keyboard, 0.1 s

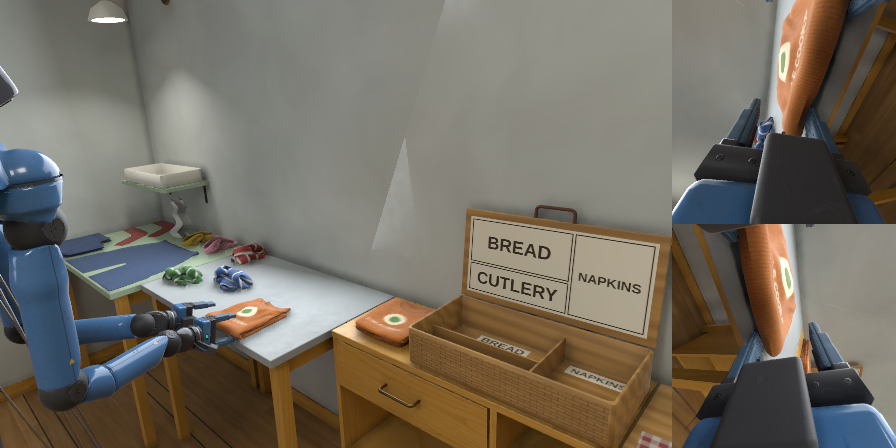R -390 705 1385, 60 22 77, 14 -97 17, 68. L -476 700 1478, 75 21 63, -16 98 -13, 65. Base. Camera 1547, -2 27 96, 100 7 0

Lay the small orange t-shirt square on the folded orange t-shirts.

R> d3 w2 x3 L> d1 w2
